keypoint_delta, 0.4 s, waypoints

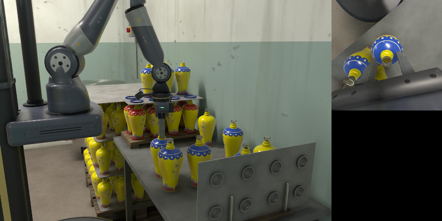R -17 327 1019, 0 100 0, -5 0 100, 47. Base. Camera 504, 0 23 97, 100 1 0

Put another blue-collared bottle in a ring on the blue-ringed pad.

R499500500498499540502499460 B500500500
